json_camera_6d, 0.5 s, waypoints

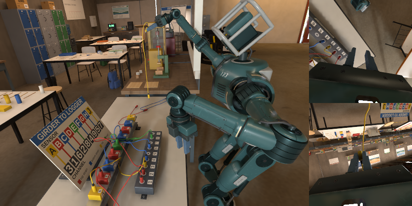R -43 -493 1257, -87 50 0, 23 40 -89, 13. L 106 163 692, 14 87 47, 54 32 -78, 29. Base. Camera 672, -6 -90 -42
{"right": {"position": [-0.043, -0.493, 1.257], "rotation": [0.443, 0.767, 0.464, 0.231, 0.402, -0.886], "gripper": 0.013}, "left": {"position": [0.106, 0.163, 0.692], "rotation": [0.829, -0.364, 0.425, 0.540, 0.324, -0.777], "gripper": 0.029}, "base": [0.000, 0.000, 0.000]}

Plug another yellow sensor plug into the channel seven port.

{"right": {"position": [-0.043, -0.494, 1.255], "rotation": [0.430, 0.775, 0.463, 0.229, 0.403, -0.886], "gripper": 0.000}, "left": {"position": [0.106, 0.163, 0.692], "rotation": [0.829, -0.364, 0.425, 0.540, 0.324, -0.777], "gripper": 0.029}, "base": [0.000, 0.000, 0.000]}
